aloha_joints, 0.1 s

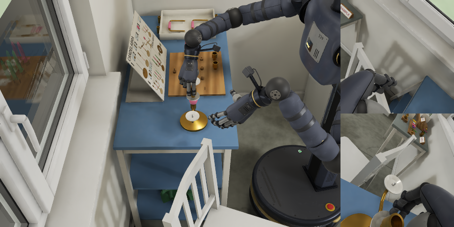R joints 59 32 -56 86 77 -69 -25, 588 -92 198, 1 -1 -100, 39 92 -1, 23, tips 15 27 124, 24 66 125, 7 65 125, -10 41 57, -21 41 52. L joints 44 47 -14 118 63 -90 102, 551 218 394, 25 -80 -55, -75 -52 42, 96, tips 15 12 123, 21 -106 124, 4 -106 125, -13 -107 122, -28 -104 102. Torso joints 769. Base. Camera 843 1123 1332, -9 -69 -72, -98 18 -6
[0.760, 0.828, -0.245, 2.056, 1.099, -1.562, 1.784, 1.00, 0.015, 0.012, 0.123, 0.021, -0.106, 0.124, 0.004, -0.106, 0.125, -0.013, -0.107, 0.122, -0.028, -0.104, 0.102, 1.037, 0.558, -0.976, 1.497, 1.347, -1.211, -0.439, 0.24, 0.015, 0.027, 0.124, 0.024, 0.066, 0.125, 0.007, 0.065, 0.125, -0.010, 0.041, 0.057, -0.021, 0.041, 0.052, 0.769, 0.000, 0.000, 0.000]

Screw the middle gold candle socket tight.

[0.760, 0.828, -0.246, 2.055, 1.099, -1.562, 1.784, 1.00, 0.015, 0.012, 0.123, 0.021, -0.106, 0.124, 0.004, -0.106, 0.125, -0.013, -0.107, 0.122, -0.028, -0.104, 0.102, 1.003, 0.587, -1.000, 1.664, 1.021, -1.185, 0.146, 0.09, 0.016, 0.037, 0.122, 0.023, 0.062, 0.124, 0.006, 0.060, 0.123, -0.011, 0.042, 0.057, -0.021, 0.041, 0.051, 0.769, 0.000, 0.000, 0.000]
